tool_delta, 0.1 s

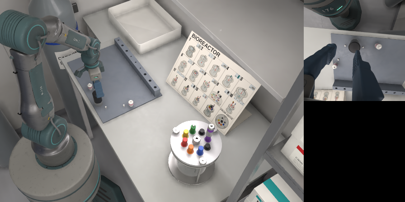R -251 1092 908, 1 100 -1, -33 2 94, 49. Base. Camera 1223, 0 80 60, 100 0 0

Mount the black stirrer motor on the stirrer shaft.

R512517507498501500500 B500500500
